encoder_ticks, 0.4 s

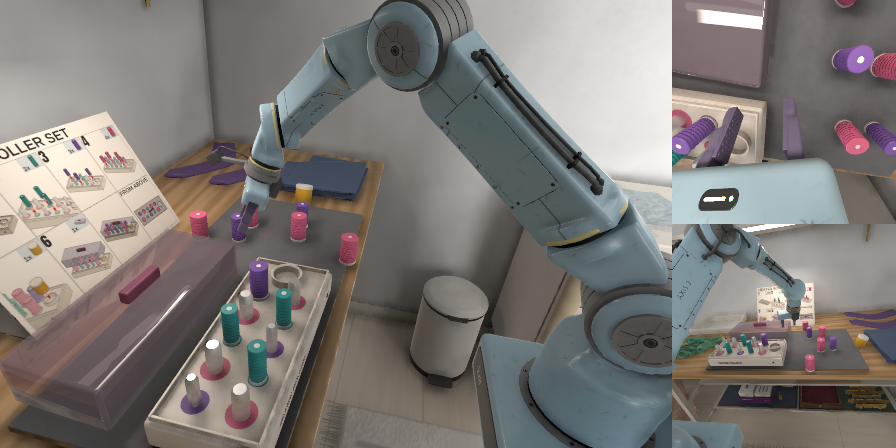R joints 16 46 -18 85 30 49 92, 652 -239 137, 34 11 -93, 31 -95 0, 49. Torso joints 526. Base. Camera 364 413 523, 13 -86 -50, -98 -19 7
2227,2576,1848,3015,2387,2609,3094,49,526,0,0,2048

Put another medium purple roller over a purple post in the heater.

2235,2743,1725,2711,2271,2823,3283,49,526,0,0,2048
